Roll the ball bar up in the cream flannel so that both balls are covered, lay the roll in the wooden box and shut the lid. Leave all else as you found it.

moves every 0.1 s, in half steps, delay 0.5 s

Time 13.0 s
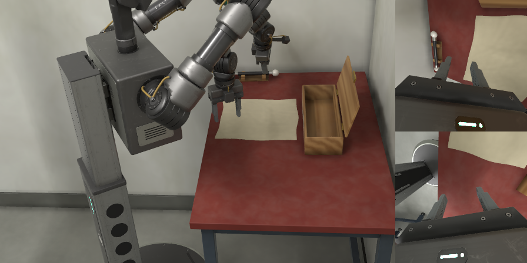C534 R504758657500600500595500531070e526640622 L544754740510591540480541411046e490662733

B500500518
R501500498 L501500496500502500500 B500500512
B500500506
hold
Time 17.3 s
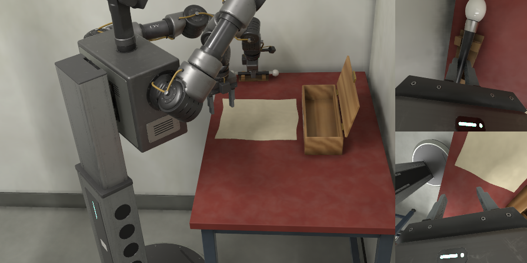C534 R500758670500600500589500546070e528640641 L537791791504591540490541409017e478706750

R482560496500550500500e513564544 L484498389485562508500e463456540
R485554495500544500500e516564535 L483508374482572509500e473466529
R489542496500534500500e510550527 L479514367482576511500e482476515
R492528497500524500500 L478514364483576513500
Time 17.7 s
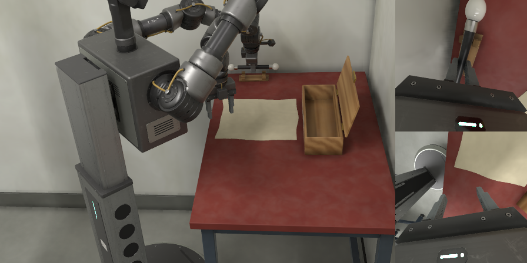C534 R498765670500600500596500529070e528645647 L537781789506592539486540409017e476697754

R496514501 L475516365486576516500
R498504499 L475514365488576517500
L473516365489578520500
L475514367492576518500
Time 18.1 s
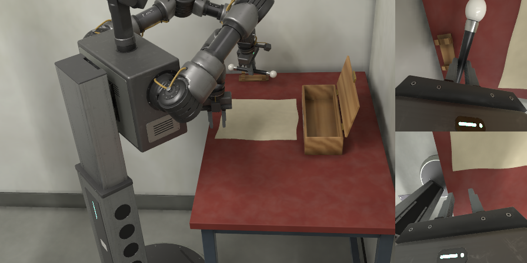C534 R495777670500600500600500495034e530658656 L534778770515595527450531419017e469688762

L475514378496572520500e539490439
L477510391499564516500
L482508416500550513500
L486506441499534508500
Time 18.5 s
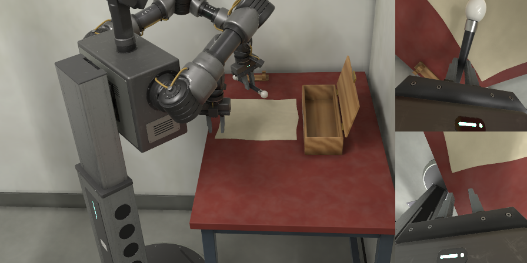C534 R494780669500600500599500484034e531662658 L530781744515599509414517453017e470685760

L493502470498518506500
L497500491
hold
hold
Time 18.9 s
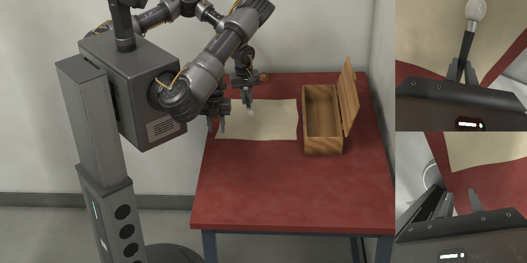C534 R494780669500600500599500485034e531662658 L525784719504600500400504500017e477684749

hold
L503512499
L503524499
L503532499503500499500
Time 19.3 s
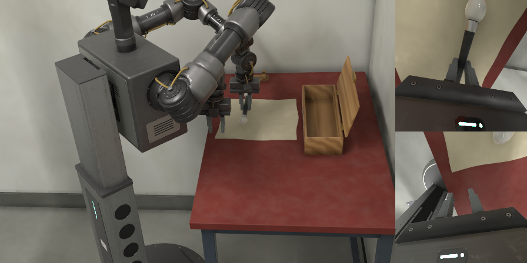C534 R494780669500600500599500485034e531662658 L523785711500600500401500516017e480684743

L503528499
L500528500
R498500499 L497522501500500500517
L497514501
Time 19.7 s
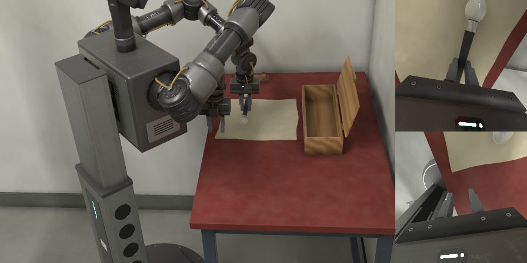C534 R494780669500600500599500485034e531662658 L523787711499600499401500516017e480685743

hold
hold
hold
hold
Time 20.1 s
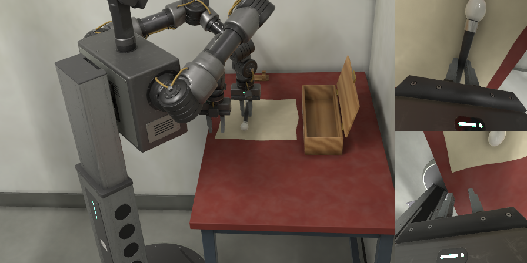C534 R494780669500600500599500485034e531662658 L524793711500600501401500516017e482690742

L500478500
L499456502
L492446512
R501500503 L480456527e479460527
R503506522e510518501 L461480554e466472552
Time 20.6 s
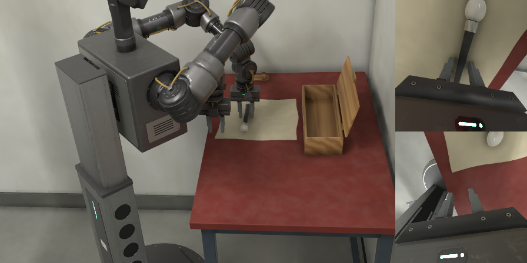C534 R494780669500600500599500485034e531662658 L523794711500600500401500516034e482691742

R507516549500502500500e517536506 L446502579e453486573
R511526580e509546518 L436516597e442498586
R516532598501502498500e503554524 L436518599e441500583
R513528589e503554522 L446514579e449500565
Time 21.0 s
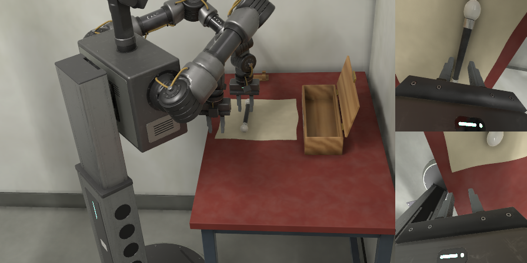C534 R494780669500600500599500485034e531662658 L522786712500600501401500516034e480686744

R509522562 L461508553
R506512532 L481504525
hold
R502500501502500501500
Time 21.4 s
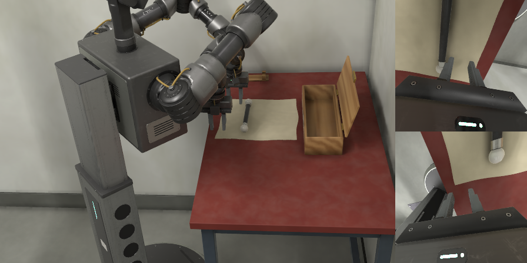C534 R496784680500600500599500484034e533668660 L512786728500600500401500516034e472683756

hold
hold
R499514497 L496514499
R497528495500498500500 L492528497500498500500
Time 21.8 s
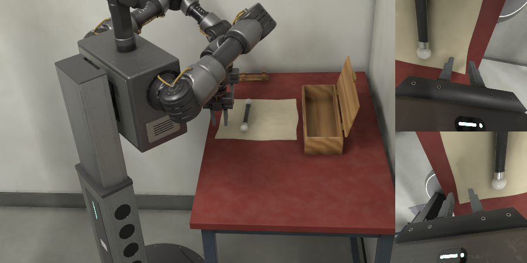C534 R497788692500600500599500484034e532676664 L505788738500600500401500516034e464683766

R499534496 L494534498
R501528498500498500500e507536504 L498530499
R500524500e510538501 L499526497
R499522497e513538498 L499522497
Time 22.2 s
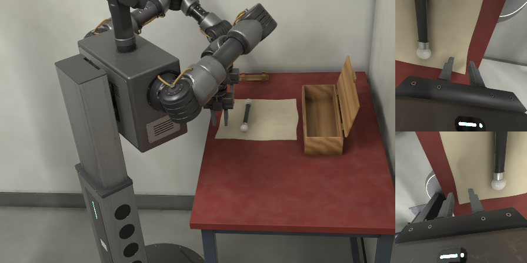C534 R498788692500600500599500484034e533676663 L505788738500600500401500516034e464683766

R500514500 L499514497
R501510498500500500466 L500510500500500500466
hold
hold
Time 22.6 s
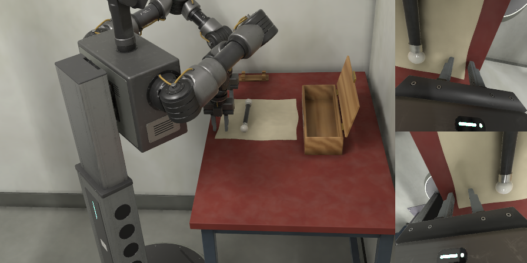C534 R497794691500600500599500485034e534681664 L504794738500600500401500515034e464687767

hold
hold
L494510504
hold
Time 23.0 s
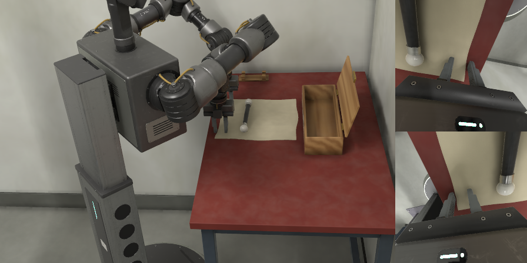C534 R498795691501600500599499485022e535685664 L504795737501600500401501515027e465689767

hold
R503502499 L506494502
R509492499 L519476500
R520478498 L539456496
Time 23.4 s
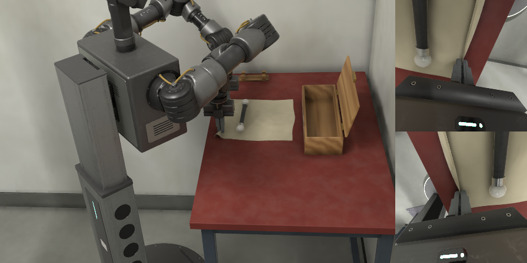C534 R498795691501600501599499485002e535685664 L505795737501600500401501515003e465689767

R525464494 L551444492
R530458491 L561450487500500500500
R535460491 L571462488
R542468493 L578484488
R547474492 L582498489e547510435
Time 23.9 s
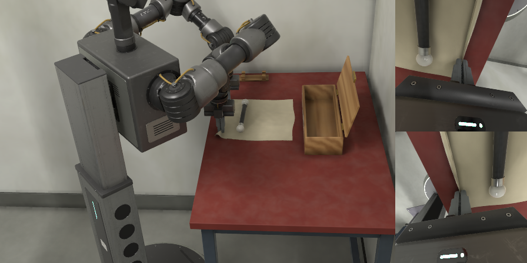C534 R498795691500600500599500485002e536685663 L506794737500600500401500515002e465688766

R552484490 L577516490
R552492488 L568524491
R552500488 L546534496
R552504490 L525538502503500499520
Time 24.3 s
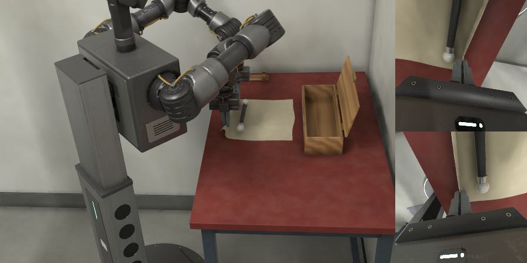C534 R504787690500600501599500485002e539678658 L517784735500600500401500515002e470683759

R551510492 L509528505
R549514491e515506480 L505512504501498498500
R540524492 L508500503e499508504
R529530495 L507492498e500506500
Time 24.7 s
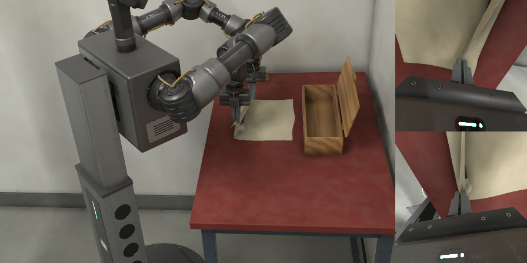C534 R514784688500600501599500485002e544675651 L533786732499600499401499516003e479687746

R516530497 L507478498e501496496
R509524499500500500520e511526497 L504466499
R504514499e509522497 L503474499
R503506497 L498488499
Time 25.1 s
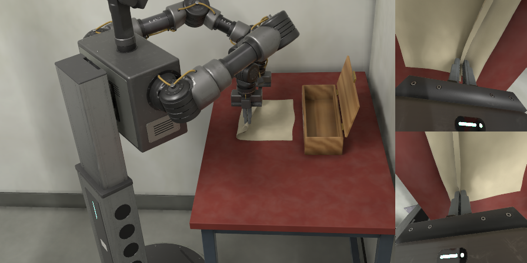C534 R524785687500600500599500485002e548676645 L536791733500600500401500515016e482692743

R506496500
R508490501
R508476501
R504464499 L500498500
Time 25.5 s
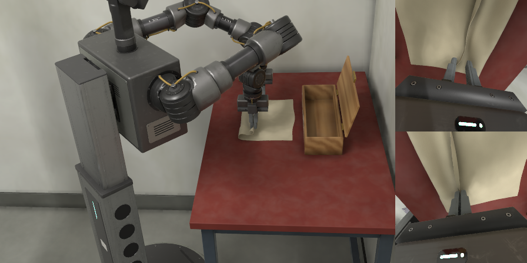C534 R529790686500600500599500485005e550680644 L538787732500600500401500515023e482691743

R500456500 L498482499
R499456497500500500540 L498462499501500498540
R504446489500500500540 L499448496498500487540
R509438478500500500540 L497448489496498473540
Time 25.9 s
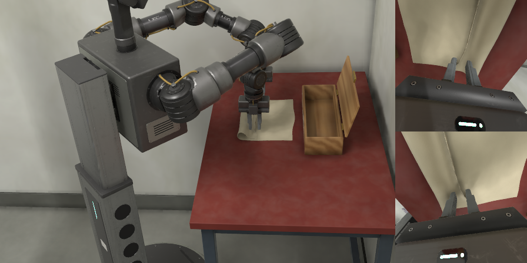C534 R530791686500600500599500485022e551681643 L538786732500600500401500515023e481690743

R519436456500500500540 L498462480494494454540
R528444434500500500532e513450422 L497480472493492439540
R537452413e516454406 L497490465490492427540
R542454406e518462394 L496490461490492423526
